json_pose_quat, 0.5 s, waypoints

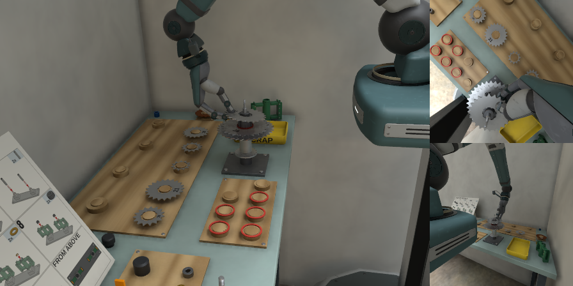R 438 0 152, -86 -4 -50, 50 7 -86, 0, tips 17 53 119, 24 62 126, 7 63 126. Base. Camera 244 952 533, 22 -87 -44, -97 -22 -5
{"arm": {"position": [0.438, 0.000, 0.152], "rotation": [0.353, -0.584, -0.641, 0.351], "gripper": 0.000, "thumb": [0.017, 0.053, 0.119], "index": [0.024, 0.062, 0.126], "middle": [0.007, 0.063, 0.126]}, "base": [0.000, 0.000, 0.000]}

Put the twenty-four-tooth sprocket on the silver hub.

{"arm": {"position": [0.439, 0.001, 0.148], "rotation": [0.354, -0.584, -0.641, 0.352], "thumb": [0.020, 0.072, 0.107], "index": [0.022, 0.051, 0.123], "middle": [0.006, 0.053, 0.123]}, "base": [0.000, 0.000, 0.001]}
